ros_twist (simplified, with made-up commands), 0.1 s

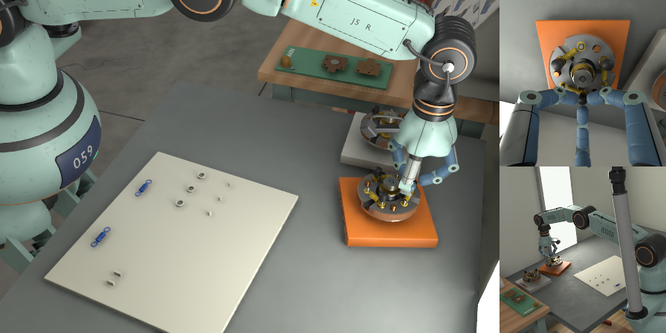R 680 42 78, 0 -1 -100, 22 98 -1, 15, tips 0 -16 133, 13 8 133, -13 8 133. Base. Camera 638 -677 717, -24 70 -67, 95 32 0

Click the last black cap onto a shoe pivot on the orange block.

twist: {linear: {x: 0.000, y: 0.000, z: -0.031}, angular: {x: 0.00, y: 0.00, z: 0.00}}
gripper: {position: 0.017}
thumb: {thumb_x: 0.000, thumb_y: 0.000, thumb_z: 0.000}
index: {index_x: 0.000, index_y: 0.000, index_z: 0.000}
middle: {middle_x: 0.000, middle_y: 0.000, middle_z: 0.000}
cmd_vel: {linear: {x: 0.000, y: 0.000}, angular: {z: 0.00}}
